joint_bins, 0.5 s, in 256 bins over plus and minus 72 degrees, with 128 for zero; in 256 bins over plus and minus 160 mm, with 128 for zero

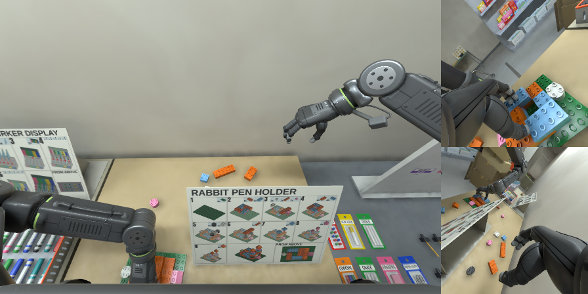R joints 70 66 -64 108 112 -74 -48, 449 -223 331, 0 0 -100, 7 100 0, 51, tips 13 8 105, 20 71 105, 6 71 105, -8 34 55, -18 33 50. L joints 62 55 -122 129 73 -69 -107, 159 215 59, 6 0 -100, 99 -8 6, 50, tips 12 -7 104, 19 -70 106, 5 -69 105, -9 -34 55, -18 -33 50. Torso joints 819. Base. Head 0 52. Camera 128 -2 703, 62 0 -78, 0 -100 0

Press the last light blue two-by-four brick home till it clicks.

128 128 128 128 128 128 128 163 128 128 128 128 128 128 128 128 128 128 128 128 128 128 128 131 131 129 134 130 124 130 185 128 128 128 128 128 128 128 127 128 128 128 128 128 128 128 129 128 128 128 128 128
